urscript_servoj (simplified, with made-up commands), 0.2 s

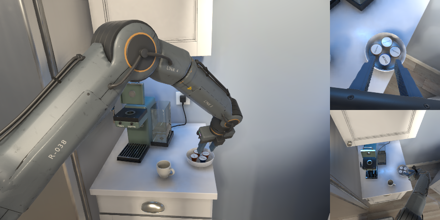R joints 44 45 84 45 46 -97, 648 -415 93, 52 21 -83, 36 -93 -1, 45. Torso joints 718. Camera -165 -346 602, 92 11 -37, 10 -99 -5
servoj([0.7688, 0.7897, 1.4662, 0.7932, 0.7944, -1.6853])
rq_move(164)
set_torso([0.718])

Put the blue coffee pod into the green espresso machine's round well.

servoj([0.7667, 0.7948, 1.4641, 0.7962, 0.7896, -1.6874])
